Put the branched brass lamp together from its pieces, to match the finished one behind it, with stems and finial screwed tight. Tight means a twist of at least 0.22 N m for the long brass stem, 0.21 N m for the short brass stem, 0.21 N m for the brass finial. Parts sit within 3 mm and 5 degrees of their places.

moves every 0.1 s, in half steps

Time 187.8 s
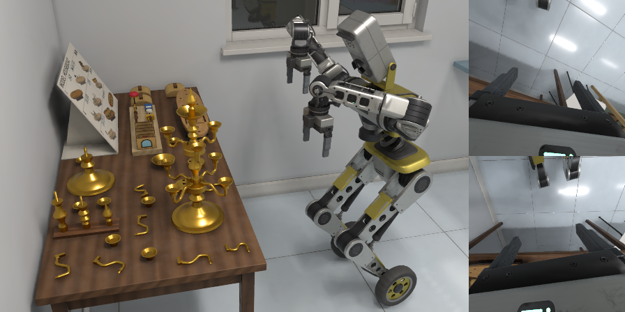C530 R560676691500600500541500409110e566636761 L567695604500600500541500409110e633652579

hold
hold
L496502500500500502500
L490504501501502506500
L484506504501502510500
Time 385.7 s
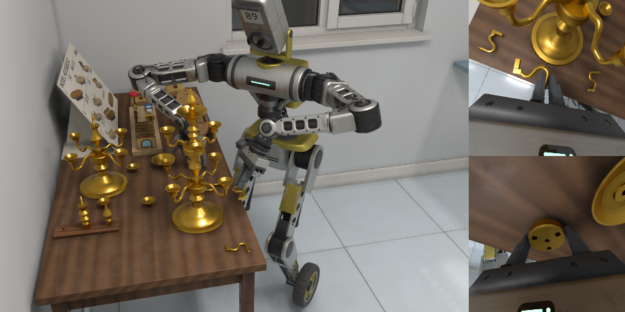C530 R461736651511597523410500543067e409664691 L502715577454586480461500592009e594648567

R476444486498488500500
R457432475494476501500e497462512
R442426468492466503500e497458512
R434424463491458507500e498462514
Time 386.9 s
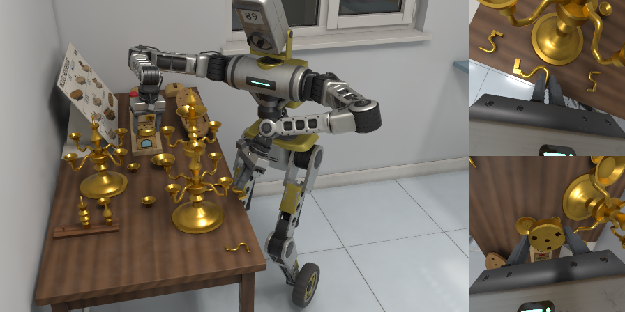C530 R421693631484598508412489454067e409646696 L502715577454586480461500592009e594648567

R429422476509446505500
R430420482508448503500e505470491
R430418488510448501500e509454493
R431418497512450499500e514444496
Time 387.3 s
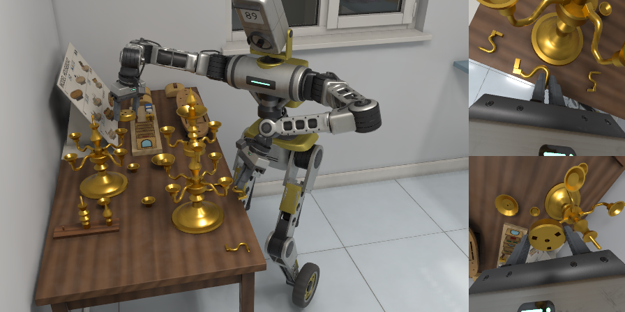C530 R405676627479598507437492423067e410640693 L502715577454586480461500592009e594648567

R428422502510452499500e516444498
R419434497508454501500e515456490
R410452486508460503500
R410474472506470503500
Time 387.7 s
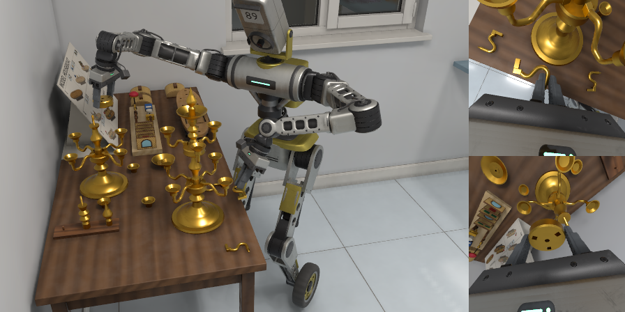C530 R385662626477597507468499405067e413631690 L502715577454586480461500592009e594648567

R418490465504480504500
R434504467
R453512473
R474516483
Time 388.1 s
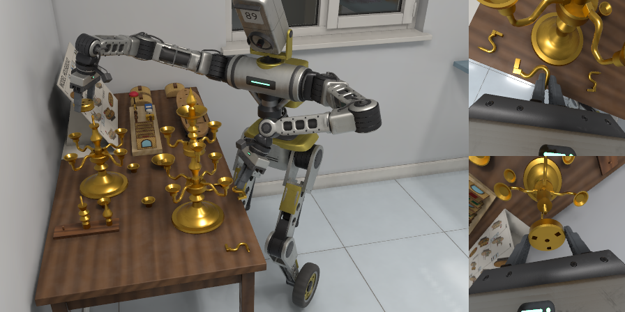C530 R372664619476597507474500403067e415630679 L502715577454586480461500592009e594648567

R489514491
hold
hold
hold
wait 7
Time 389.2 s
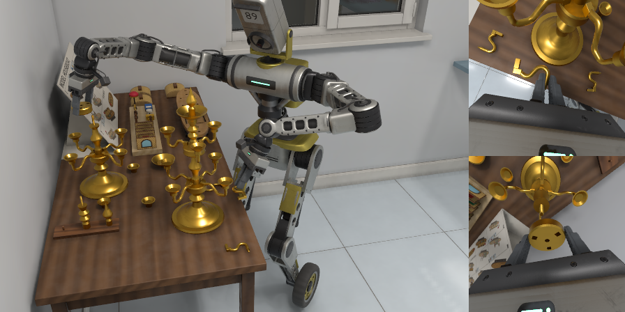C530 R372665619476597507474500404067e415631678 L502715577454586480461500592009e594648567

hold
R524498495
R543502489
R543502489
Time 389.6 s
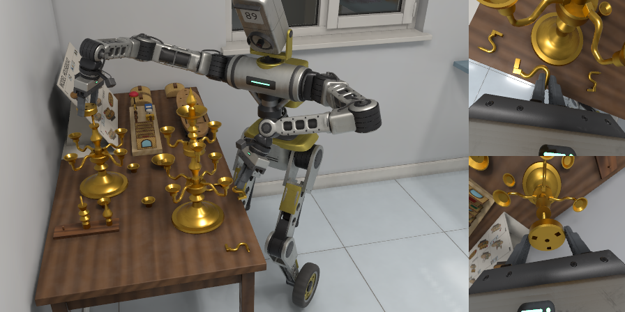C530 R377666617475597507474500403067e415631679 L502715577454586480461500592009e594648567

R531502493
R518504496
R506506499
R502510500
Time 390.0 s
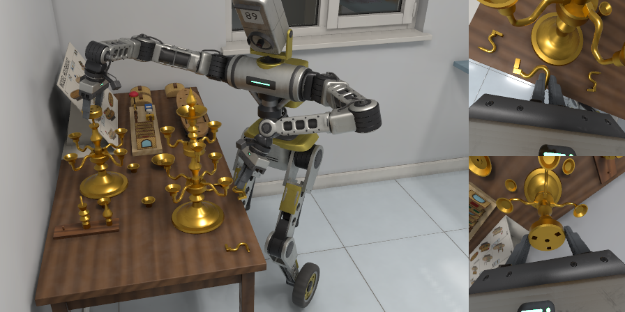C530 R380668616475597507474500404067e414632680 L502715577454586480461500592009e594648567

R500510500
hold
R502498500
hold
hold
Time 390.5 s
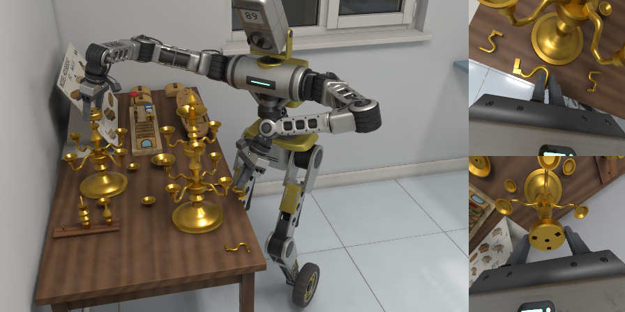C530 R380670616476597507474500404067e414633680 L502715577454586480461500592009e594648567

R500512502
R500526502
R500534502
R502528500
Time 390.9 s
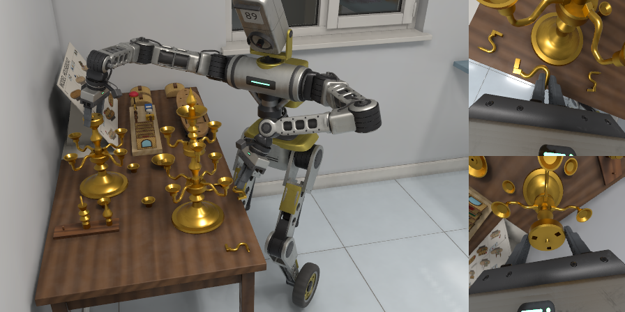C530 R380675616476597507474500403067e413635681 L502715577454586480461500592009e594648567

R502516500
hold
hold
R500504500500498500519
hold
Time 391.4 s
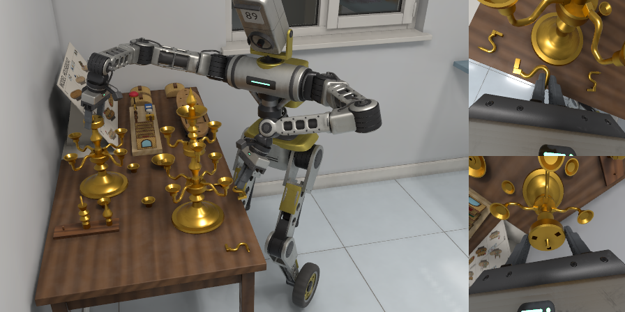C530 R380677616475597506475500403067e413636681 L502715577454586480461500592009e594648567

hold
hold
hold
hold
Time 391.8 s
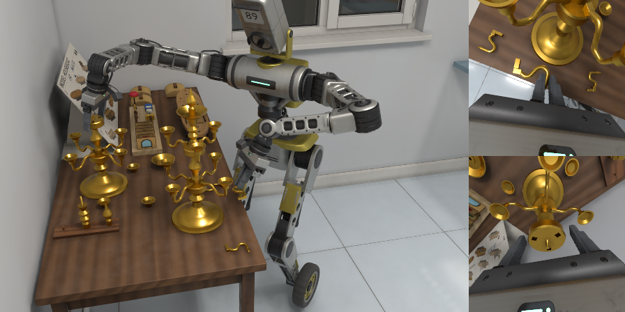C530 R380678616475597507475500403086e413636682 L502715577454586480461500592009e594648567

R500496500 L500496502
R502486500 L493478507
R506472499 L487454513500498500500
R512458499500498500500 L492426523506492503500
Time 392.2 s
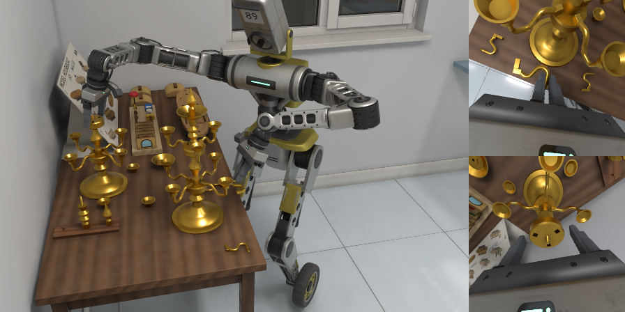C530 R381674616475597506475500403086e413635681 L500709579454586480459499591009e593646567

R520450500498492498500 L501408530515484508500
R544440501493474495500 L508402533528472515500e534464514
R567436503491456489500 L510402535538464520500e542470518
R581440503487444489500 L506406536547462521500e542480518
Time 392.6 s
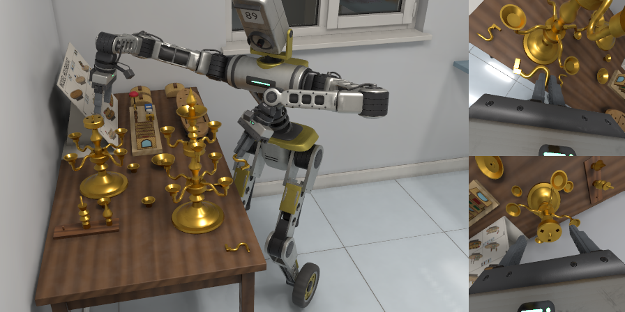C530 R392661617480598496498495400086e414631685 L502687586447584489442474577009e599639570

R585450503485440490500e499490544 L502414536551464521500
R583456503483440492500 L492418537551464521500
R583458501481440494500 L484420538552464518500
R581460501480440498500 L468426538554462514500
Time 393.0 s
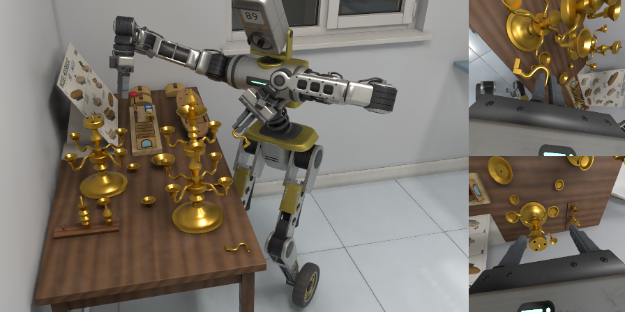C530 R410651617491597476541482411086e413630694 L500670594436577504431441542009e604637573

R581460503480440500500 L452432537554462512500
R583456503478442502500 L432442538553460510500
R585456503476444505500 L417452533555458506500e429464494
R583458501477448507500 L406462526550458501500e415456499
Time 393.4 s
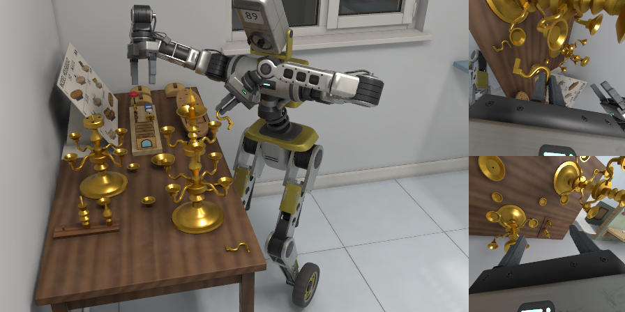C530 R428642618501591458574471440086e413631699 L484658602429569513429429494009e593631572

R579464501479454506500 L401468517544458497500
R568476499483464506500 L400472507538458496500
R556488494487474506500 L399474499534458494500
R533500490492486503500 L399474493529458493500
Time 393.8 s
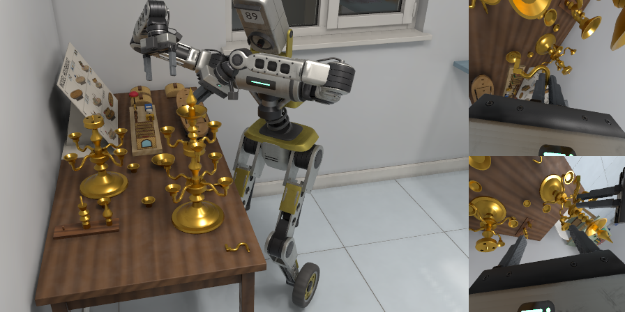C530 R441637617508586449588470463086e413631700 L463652603428569511435440454009e573622574

R513508491e500498502 L400472491525460493500
R504508496 L408468488524464495500
L418466489522468498500
L435468493518476500500
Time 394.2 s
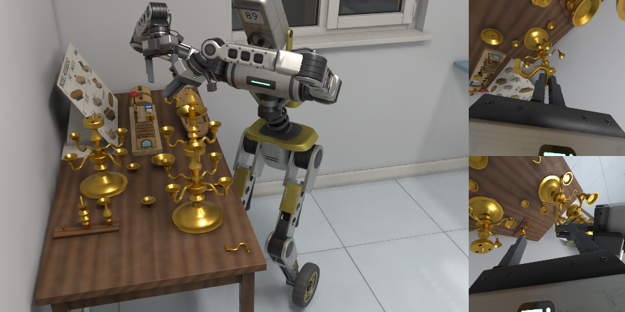C530 R442638616509585449588469464086e413630700 L446646602429570506446451432009e554617581

L451470497514482500500
L472478499510490501500
L484486502506494501500
L494494501
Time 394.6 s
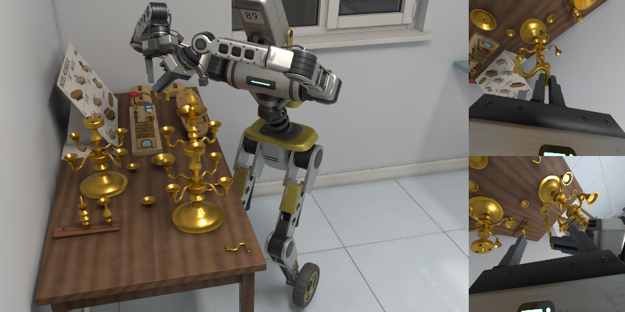C530 R442638616509585449588469464086e413630700 L438641602428570505453457423009e547616585

hold
hold
hold
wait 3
R504510496498500500460
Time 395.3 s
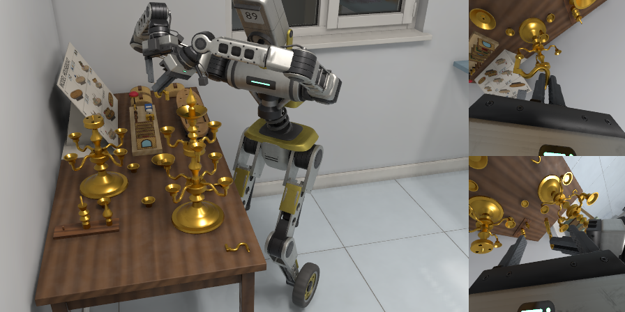C530 R442639616509585448588469464083e413630700 L438641602428570505453457423009e547616585

R507524491498500502460
R509534489498500502460
R510538485
R506534485
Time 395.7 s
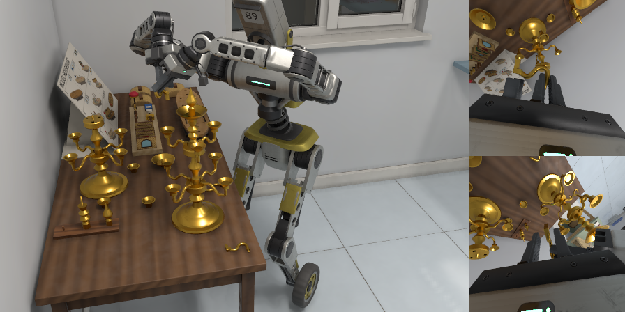C530 R444645614508585447588470464028e412632700 L438641602428570505453457423009e547616585

R505526487
R501512492
hold
R500500500
hold
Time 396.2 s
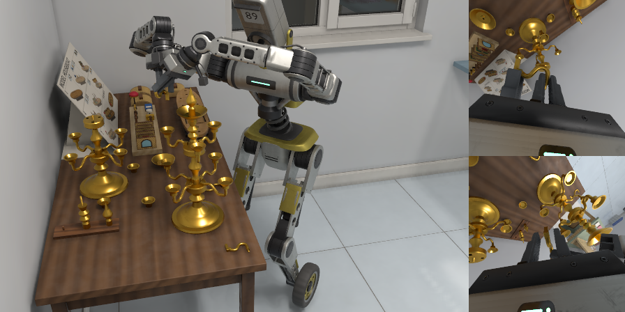C530 R444648612508585447588470464028e412633699 L438641602428570505453457423009e547616585

R500500500500500500472
hold
hold
hold
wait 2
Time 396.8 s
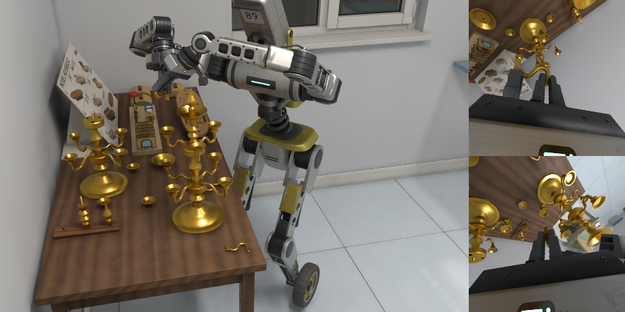C530 R444648612508585447588470464009e412633699 L438641602428570505453457423009e547616585

L500500500502500500515
hold
L500500500500500500500
hold
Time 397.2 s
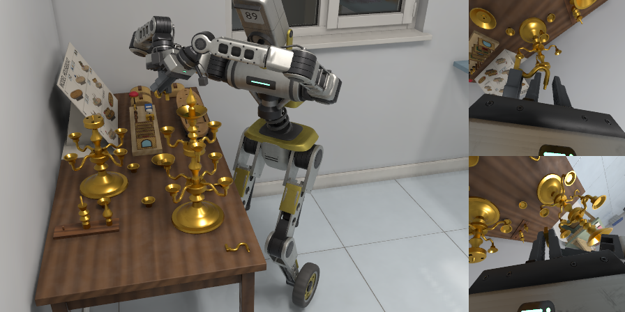C530 R444648612508585447588470464009e412633699 L438641602428570505453457423024e547616585

R489500505502502498500 L508492499
R467502512506508495500 L522478498
R439504515511520491500 L532468499
R417510513518536484500 L534468498
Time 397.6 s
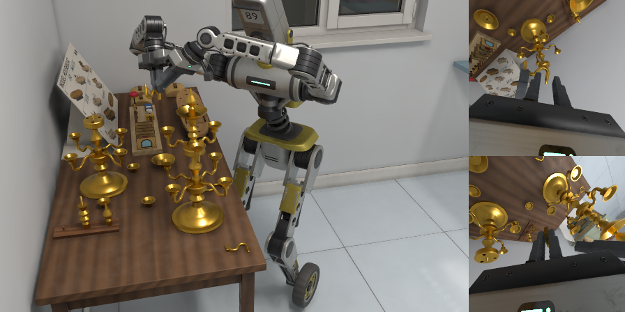C530 R435649614507587452582467453009e411635701 L443636601428569505453457423024e550615585

R404514508522548479500e500500500 L539472492
R400518507524554479500e501494492 L550478480
R404516506526556481500e502490482 L559484473
R408516506527556485500 L559494467
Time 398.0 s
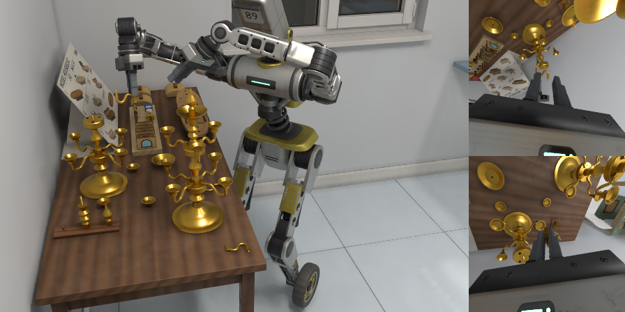C530 R414653616506594467551469420009e411634699 L454632597428569505453457423024e560613582

R408516506527558487500 L549498470
R408516506527560489500 L536496480
R406516506525560491500 L523494489
R404516506524560495500
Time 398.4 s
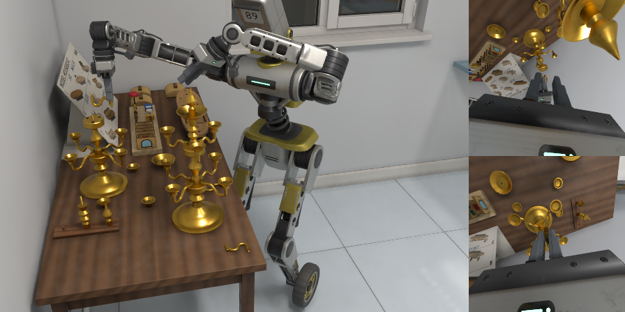C530 R397656617503598482515482403009e413632690 L461631593428569505453457423024e568615579

R406518506522556498500
R410520504520552500500
R426524504518542502500
R446528504514532502500
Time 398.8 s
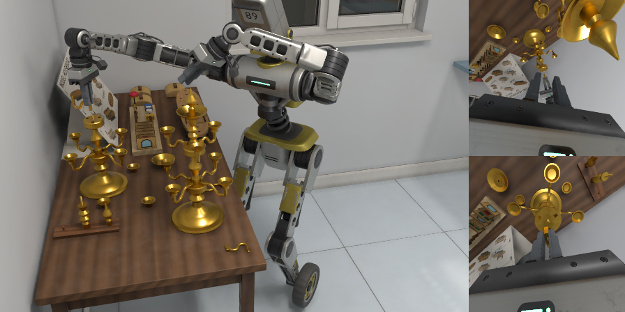C530 R377661619501600498474498403009e416631676 L461631593428570505453457423024e568615579

R466526502508520503500
R482520498
R494512499
hold
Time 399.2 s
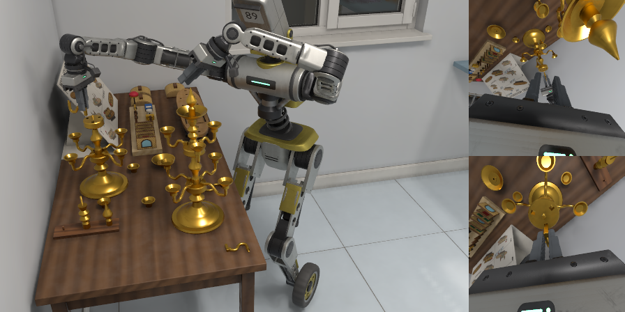C530 R374665619500600500468500405009e417632672 L461631593428570505453457423024e568615579

R500500500
hold
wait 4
R504504498
R506510497
